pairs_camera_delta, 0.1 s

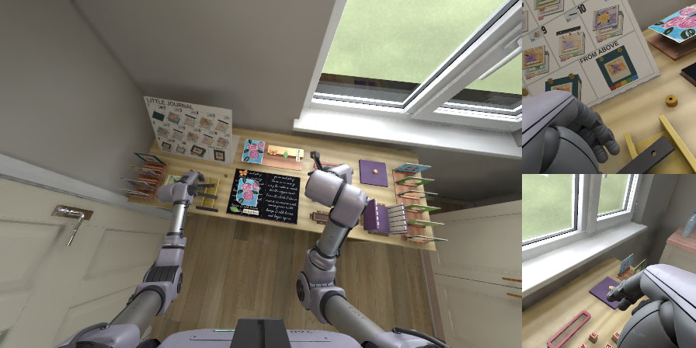R 234 -10 618, -8 -6 100, 98 -16 7, 96, tips 15 -12 123, 26 105 124, 5 106 125, -16 106 122, -40 102 103. L -316 52 917, 16 37 92, -5 93 -36, 25, tips 15 -27 124, 22 -67 125, 5 -67 125, -11 -40 66, -27 -38 60. Base. Camera 1722, 0 -37 -93

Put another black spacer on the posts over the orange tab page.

R: position x=+0 y=+0 z=+0 | L: position x=+0 y=+2 z=+4 rotation rx=+0.0 ry=+0.0 rz=+0.1 grip=-1 thumb thumb_x=+0 thumb_y=+0 thumb_z=+0 index index_x=+0 index_y=+0 index_z=+0 middle middle_x=+0 middle_y=+0 middle_z=+0 ring ring_x=+0 ring_y=+0 ring_z=+0 little little_x=+0 little_y=+0 little_z=+0 | base forward=+0 left=+0 turn_left=+0.0
